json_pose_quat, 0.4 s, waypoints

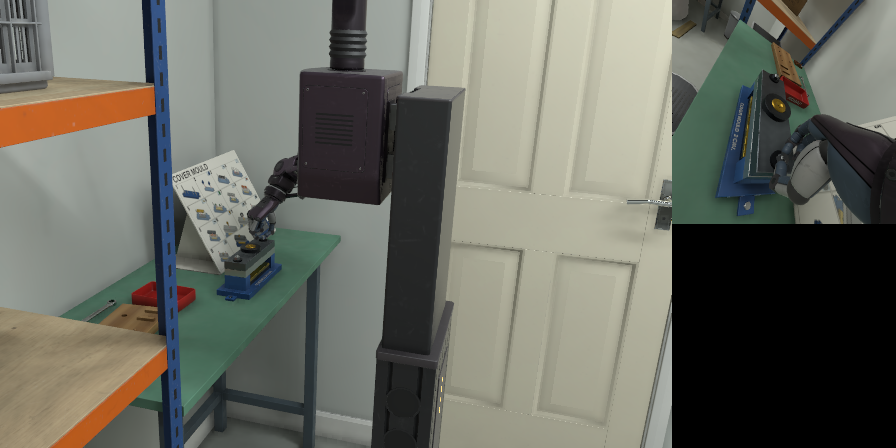R 395 -457 92, 0 0 -100, 50 87 0, 3, tips 15 28 89, 15 50 91, 5 36 60, -8 34 54, -18 33 49. Base. Camera -247 1107 663, 25 -92 -30, -96 -28 4
{"arm": {"position": [0.395, -0.457, 0.092], "rotation": [0.000, -0.259, -0.966, 0.000], "gripper": 0.003, "thumb": [0.015, 0.028, 0.089], "index": [0.015, 0.050, 0.091], "middle": [0.005, 0.036, 0.060], "ring": [-0.008, 0.034, 0.054], "little": [-0.018, 0.033, 0.049]}, "base": [0.000, 0.000, 0.000]}

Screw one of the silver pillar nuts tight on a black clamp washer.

{"arm": {"position": [0.394, -0.458, 0.092], "rotation": [0.002, -0.503, -0.864, 0.005], "gripper": 0.000, "thumb": [0.015, 0.029, 0.088], "index": [0.016, 0.046, 0.089], "middle": [0.006, 0.036, 0.056], "ring": [-0.008, 0.034, 0.050], "little": [-0.018, 0.033, 0.046]}}
